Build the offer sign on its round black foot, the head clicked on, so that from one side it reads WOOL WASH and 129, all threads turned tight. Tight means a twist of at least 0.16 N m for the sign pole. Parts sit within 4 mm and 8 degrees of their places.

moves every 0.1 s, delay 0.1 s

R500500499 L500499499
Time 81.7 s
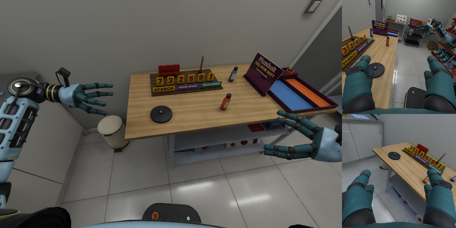C550 R584584303432541560555476580112t519434631i519566631m481566631r481434631e605599205 L441578333595526516521482404112t519566631i519434631m481434631r481566631e388590252 E503550

B500499502
B501497508
B503493515
B505489523
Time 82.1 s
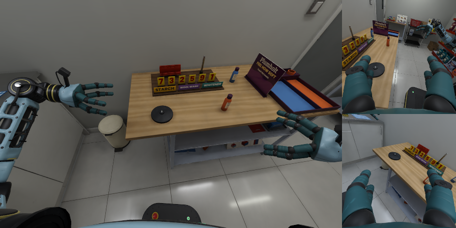C550 R584584303432541560555476580112t519434631i519566631m481566631r481434631e605599206 L441578333595526516521482404112t519566631i519434631m481434631r481566631e389590253 E503550

B506486531
R502500499 B507483538
B509480544
B510478551
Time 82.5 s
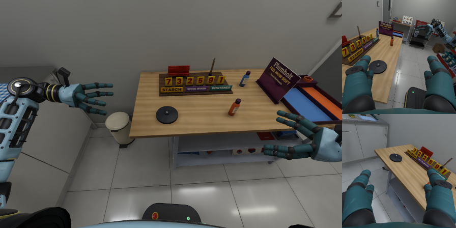C550 R584584303432541560555476580112t519434631i519566631m481566631r481434631e605599205 L441578333595526516521482404112t519566631i519434631m481434631r481566631e389590252 E503550

L501500499 B511475557
B513472563
B514470568
B515469572
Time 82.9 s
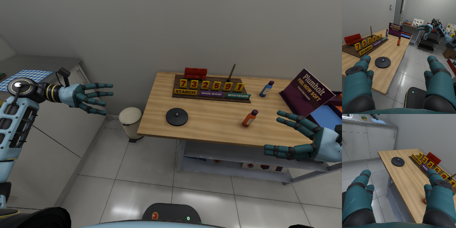C550 R584584303432541560555476580112t519434631i519566631m481566631r481434631e605599205 L441578333595526516521482404112t519566631i519434631m481434631r481566631e389590252 E503550

B516467575
B516465578
B517465581
B518464582
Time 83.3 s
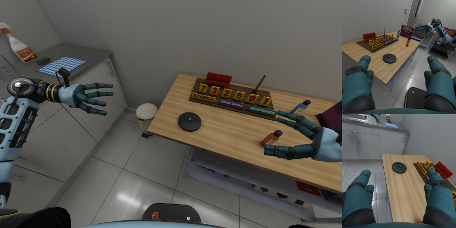C550 R584584303431541560555476580112t519434631i519566631m481566631r481434631e605599206 L441578333595526516521482404112t519566631i519434631m481434631r481566631e388590252 E503550

B518464583
B517464583
B517464583
B517464581
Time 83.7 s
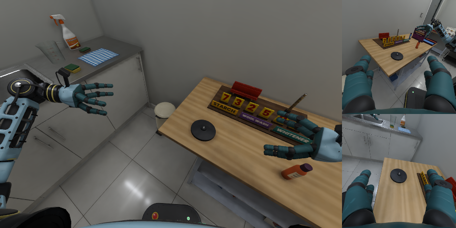C550 R584584303431541560555476580112t519434631i519566631m481566631r481434631e605599205 L441578333595526516521482404112t519566631i519434631m481434631r481566631e388590252 E503550

B517465579
B516467576
B515468573
B514470569
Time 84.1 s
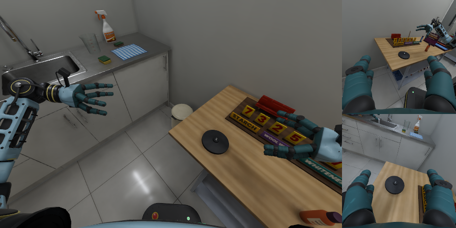C550 R583584303431541560555476580112t519434631i519566631m481566631r481434631e605599205 L441578333595526516521482404112t519566631i519434631m481434631r481566631e388590252 E503550

B513472564
B512474559
B511476553
B509479547
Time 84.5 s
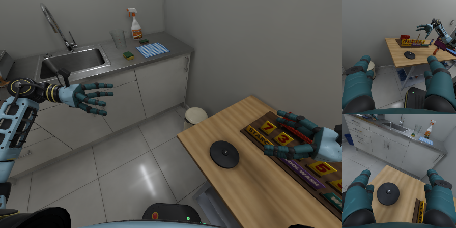C550 R584584303431541560555476580112t519434631i519566631m481566631r481434631e605599205 L441578333595526516521482404112t519566631i519434631m481434631r481566631e388590252 E503550

B508482540
B506486533
B505489525
B503492518
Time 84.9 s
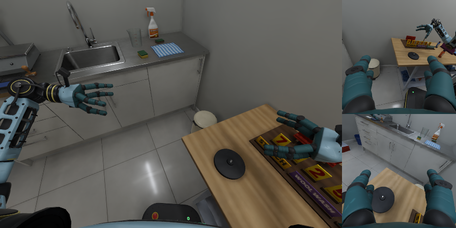C550 R583584303431541560555476580112t519434631i519566631m481566631r481434631e604599205 L441578333595526516521482404112t519566631i519434631m481434631r481566631e388590252 E503550

B502495510
hold
hold
hold
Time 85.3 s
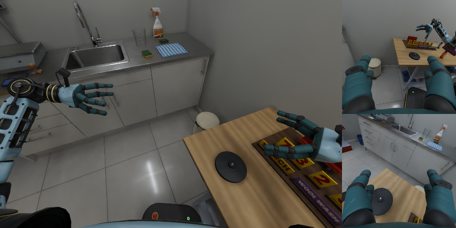C550 R584584303431541560555476580112t519434631i519566631m481566631r481434631e605599205 L441578333595526516521482404112t519566631i519434631m481434631r481566631e388590252 E503550

hold
hold
hold
E487499
E462498
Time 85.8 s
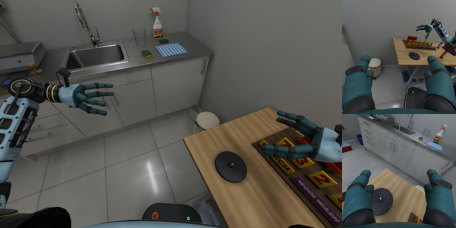C550 R583584304431541559555476580112t519434631i519566631m481566631r481434631e605599206 L440578332595526517522482404112t519566631i519434631m481434631r481566631e388590251 E503550

E429497
E397496
E374494
E363494
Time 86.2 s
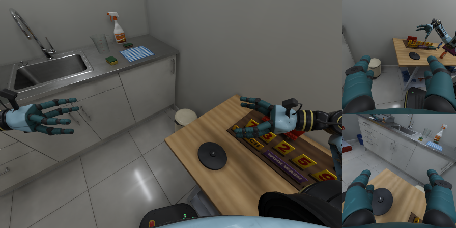C549 R550585328414541529521476595112t519434631i519566631m481566631r481434631e607600246 L407579301582526551556482419112t519566631i519434631m481434631r481566631e389590207 E481549

E367494
E384495
E413496
E449498
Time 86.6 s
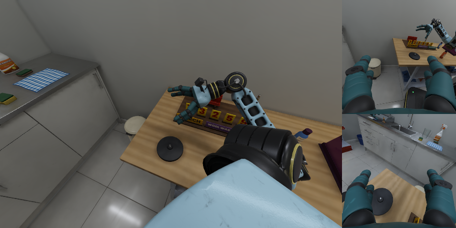C547 R495585338411541482470476592112t519434631i519566631m481566631r481434631e585600295 L384579243545526585589482458112t519566631i519434631m481434631r481566631e416591152 E451547

hold
hold
hold
hold
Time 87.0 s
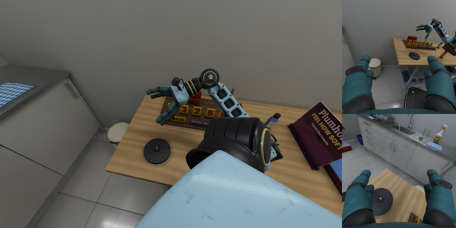C547 R486585337412541475463476590112t519434631i519566631m481566631r481434631e579600302 L383579233538526589592482466112t519566631i519434631m481434631r481566631e423591145 E446547

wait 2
R505501501496500497500t500507500i500493500m500493500r500507500
R510502502491501493500t500512500i500488500m500488500r500512500
R515503504485501490500t500511500i500489500m500489500r500511500
R518504505482501487500t500511499i500489499m500489499r500511499
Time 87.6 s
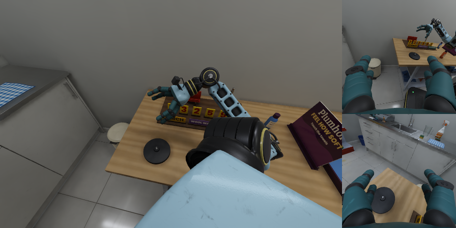C547 R488586337415544472462485591095t519445631i519556632m481556632r481444632e580598303 L383579233538526589592482466112t519566631i519434631m481434631r481566631e423591145 E446547

R519504506480501486500t500511500i500489500m500489500r500511500
R520504506480501485500t500511500i500489500m500489500r500511500
R520505505480502485500t500512500i500488500m500488500r500512500
R520505505480503485500t500512500i500489500m500489500r500511500
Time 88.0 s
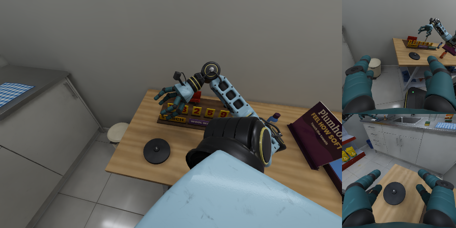C547 R494588339422550463463511592069t519458631i519544631m481544631r481456631e582593308 L383579233538526589592482466112t519566631i519434631m481434631r481566631e423591145 E446547

R520505505480504484500t500512500i500489500m500489500r500511500
R520505505481504484500t500512500i500488500m500488500r500512500
R520505505482506483500t500511500i500488500m500488500r500512500e507481510
R519504505483507483500t500505500i500489500m500489500r500511500
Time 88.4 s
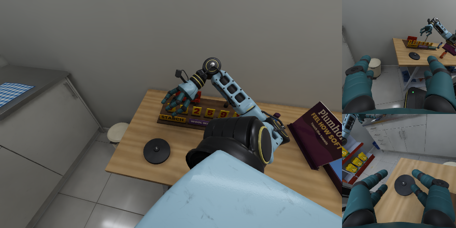C547 R500589341429555455472536589041t519473631i519531631m481531631r481469631e584589311 L383579233538526589592482466112t519566631i519434631m481434631r481566631e422591145 E446547

R519504505484508482500t500504500i500494500m500494500r500506500
R519504505485509481500t500503499i500496499m500496499r500504499
R518504505487510481500t500510497i500487496m500487496r500513496
R518504504488511481500t500501500i500498500m500498500r500502500
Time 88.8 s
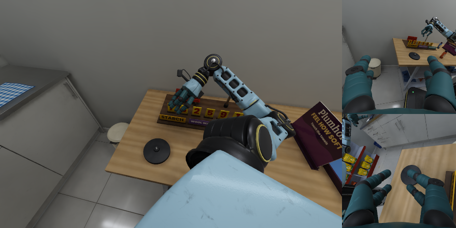C547 R506591343437561452490555583027t519479630i519522631m481522631r481478631e585584313 L383579233538526589592482466112t519566631i519434631m481434631r481566631e422591145 E446547

R517504504489512481500t500498501
R517504504489513480500
R517504504490513480500
R517504504491514480500
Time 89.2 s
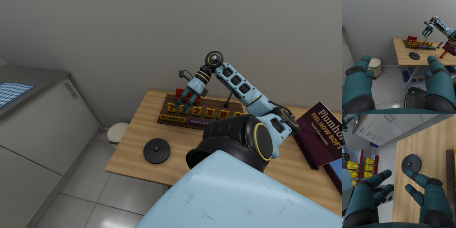C547 R511593345444568453513564576029t519477631i519522631m481522631r481478631e587580314 L383579233538526589592482466112t519566631i519434631m481434631r481566631e422591145 E446547

R516504503492514481500i500501500m500501500r500499500e505487501
R516504503492515481500
R516503503493516482500
R516503503493517482500
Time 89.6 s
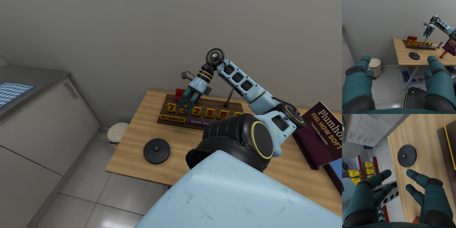C547 R516594346452575455539565566030t519477631i519523631m481523631r481477631e588577314 L383579233538526589592482466112t519566631i519434631m481434631r481566631e422591145 E446547

R515503503493518483500
R515504503494518483500e500501499
R515504503494519484500e500503498
R515503503495519484500
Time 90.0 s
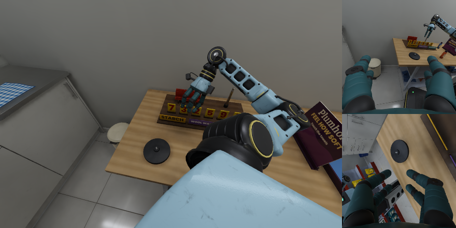C547 R521596348458580459562559551030t519477631i519523631m481523631r481477631e589576313 L383579233538526589592482466112t519566631i519434631m481434631r481566631e422591145 E446547

R514503503496520484500
R514503502496520485500
R514503502497520485500
R514503502497521486500
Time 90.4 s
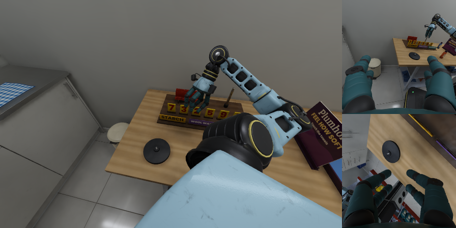C547 R525597349463586464581549533030t519477631i519523631m481523631r481477631e590575312 L383579233538526589592482466112t519566631i519434631m481434631r481566631e422591145 E446547

R514503502497521486500
R514503502498521487500
R513503502498522487500
R513503502498522487500e500505496
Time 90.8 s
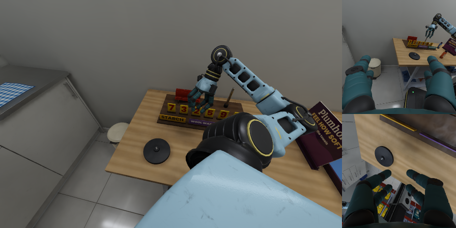C547 R530598350468590470592537512030t519477631i519523631m481523631r481477631e591575310 L383579233538526589592482466112t519566631i519434631m481434631r481566631e422591145 E446547

R513503502498522487500e500506496
R513503503499522488500
R513503503499523489500
R513503502499523489500
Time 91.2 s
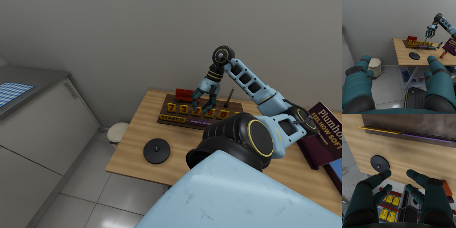C547 R534599352474593475596524488030t519477631i519523631m481523631r481477631e592576309 L383579233538526589592482466112t519566631i519434631m481434631r481566631e422591145 E446547

R513503502499523490500
R512503502499524490500
R512503502499524491500
R512503502499524491500
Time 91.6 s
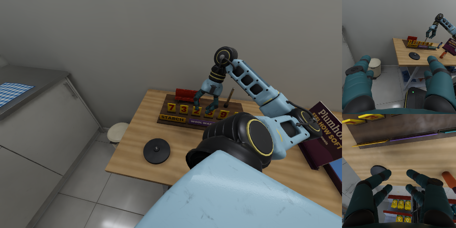C547 R538600353478596481592513463030t519477631i519523631m481523631r481477631e593576307 L383579233538526589592482466112t519566631i519434631m481434631r481566631e422591145 E446547

R512503502499524492500
R512503502499524492500
R512503502500524492500
R512503502500524492500
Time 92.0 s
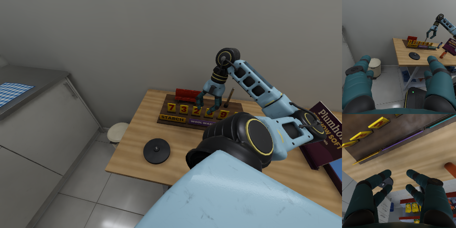C547 R541601354482597485580505440030t519477631i519523631m481523631r481477631e593575305 L383579233538526589592482466112t519566631i519434631m481434631r481566631e422591145 E446547

R512503502500525493500
R512503502500525494500e504497492
R512503502501525494500
R512502502501525494500
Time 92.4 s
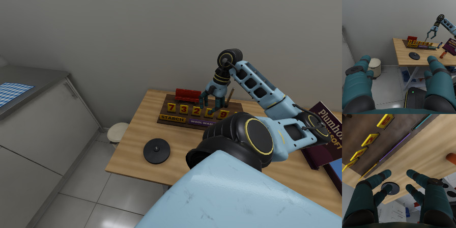C547 R545602355486598490560500420030t519477631i519523631m481523631r481477631e594575302 L383579233538526589592482466112t519566631i519434631m481434631r481566631e422591145 E446547

R512502502501525494500e498508495
R511503502501524495500e497512495
R511503503501525495500e497511496
R511504503501525495500
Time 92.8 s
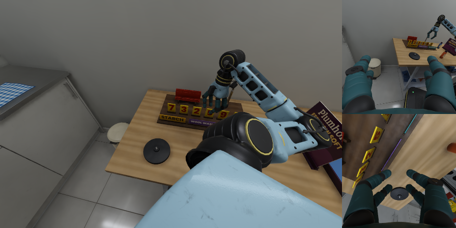C547 R548604356490599494537498407030t519477631i519523631m481523631r481477631e594578301 L383579233538526589592482466112t519566631i519434631m481434631r481566631e422591145 E446547

R511504503501525494500
R511506502501525494500
R512509503501525494500
R512514504502524495500
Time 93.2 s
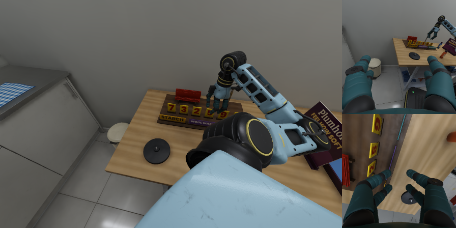C547 R552605357495600497510498400030t519477631i519523631m481523631r481477631e594578299 L383579233538526589592482466112t519566631i519434631m481434631r481566631e422591145 E446547

R511524506502523495500
R511535508501521495500
R509544509501515497500e495514494
R506549510e493518495
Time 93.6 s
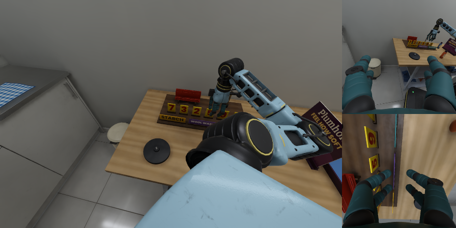C547 R555615360499600499486499401030t519477631i519523631m481523631r481477631e594580297 L383579233538526589592482466112t519566631i519434631m481434631r481566631e422591145 E446547

R503548509
R502543508
R502530505
hold
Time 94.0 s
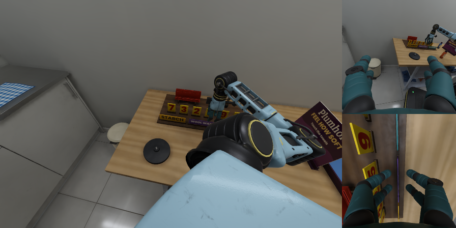C547 R556629363500600499483499401030t519477631i519523631m481523631r481477631e592584296 L383579233538526589592482466112t519566631i519434631m481434631r481566631e422591145 E446547

hold
hold
hold
hold
R500508499500501500500t500505500i500495500m500495500r500505500
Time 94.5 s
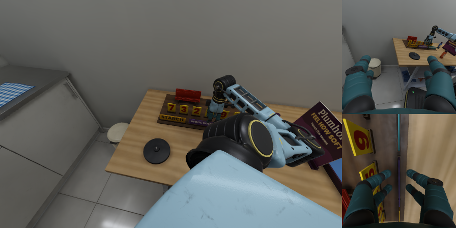C547 R556631363500600500483500401030t519477631i519523631m481523631r481477631e592584296 L383579233538526589592482466112t519566631i519434631m481434631r481566631e422591145 E446547

R500515499e496509496
R500520499t500505500i500495500m500495500r500505500e493515495
R500520499t500505500i500495500m500495500r500505500e493515495
R500514499t500505500i500495500m500495500r500505500e495511496
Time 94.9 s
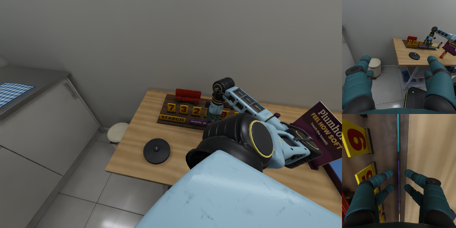C547 R556635363500600500483500402020t519482631i519518631m481518631r481482631e591588295 L383579233538526589592482466112t519566631i519434631m481434631r481566631e422591145 E446547

R500508499501500500500t500505500i500495500m500495500r500505500
Rt500505500i500495500m500495500r500505500
Rt500505500i500495500m500495500r500505500
Rt500505500i500495500m500495500r500505500
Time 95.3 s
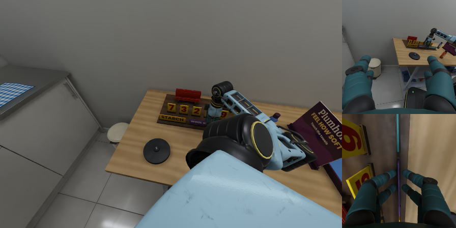C547 R556638363500600500483500402008t519488631i519513631m481513631r481487631e590589294 L383579233538526589592482466112t519566631i519434631m481434631r481566631e422591145 E446547

Rt500505500i500495500m500495500r500505500
Rt500505500i500495500m500495500r500505500
Rt500501499i500498499m500498499r500502499
Rt500508496i500488494m500488494r500511494
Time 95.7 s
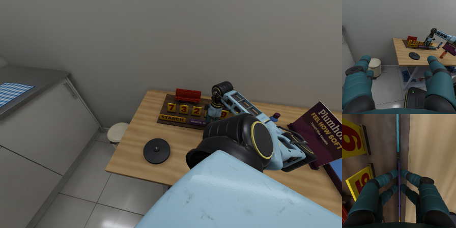C547 R556638363500600501483501402000t519493632i519509632m481509632r481492632e590589294 L383579233538526589592482466112t519566631i519434631m481434631r481566631e422591145 E446547

Rt500514492i500478487m500478487r500521488
Rt500518490i500473483m500473483r500526484
hold
hold
R501488500
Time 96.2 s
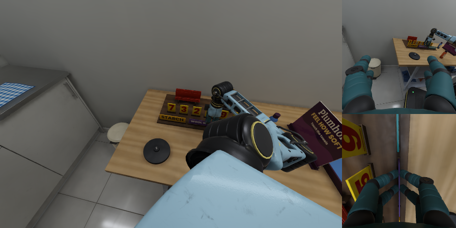C547 R556638363500600501483501402000t519494630i519507630m481507630r481494630e590589294 L383579233538526589592482466112t519566631i519434631m481434631r481566631e422591145 E446547

R501476500
R501460502
R501448505
R499441512
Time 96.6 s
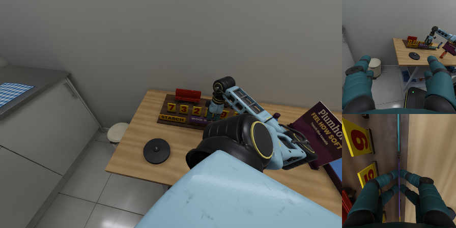C547 R556628364500600501482501402000t519494630i519507630m481507630r481494630e591588296 L383579233538526589592482466112t519566631i519434631m481434631r481566631e422591145 E446547

R496441520
R489454535
R483470549500500501500
R478484560
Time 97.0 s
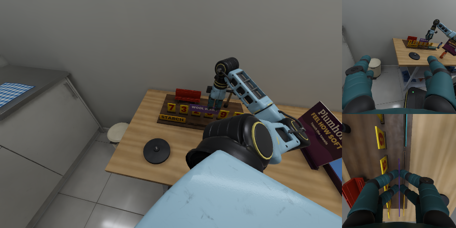C547 R553612373499600500483500402000t519494630i519507630m481507630r481494630e588582309 L383579233538526589592482466112t519566631i519434631m481434631r481566631e422591145 E446547

R475492564500500502500
R474496566
R474498566
R475501565502500501500
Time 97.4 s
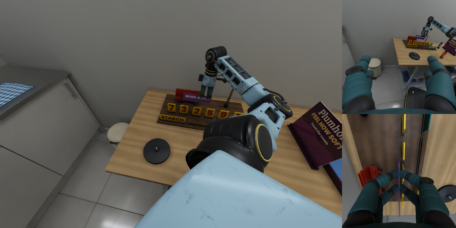C547 R544611393498600498483498401000t519494630i519507630m481507630r481494630e580572327 L383579233538526589592482466112t519566631i519434631m481434631r481566631e422591145 E446547

R477505562
R483515551503500501500
R490525539
R497531525
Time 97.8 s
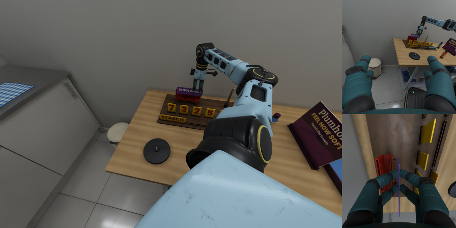C547 R537616409497600498484497401000t519494630i519507630m481507630r481494630e568557339 L383579233538526589592482466112t519566631i519434631m481434631r481566631e423591145 E446547

R501532514
R502524507
hold
hold
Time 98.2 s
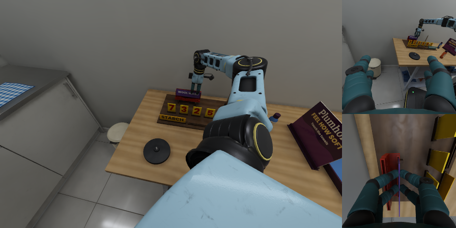C547 R537624413497600500483499401000t519494630i519507630m481507630r481494630e563553342 L383579233538526589592482466112t519566631i519434631m481434631r481566631e423591145 E446547

hold
hold
R501499499501500500500
hold
hold
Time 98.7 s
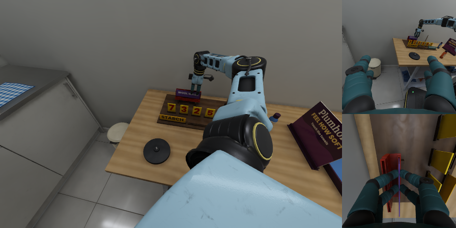C547 R537624414497600501483500401000t519494630i519507630m481507630r481494630e563553342 L383579233538526589592482466112t519566631i519434631m481434631r481566631e423591145 E446547

hold
R500502498
R499505497
R499506497
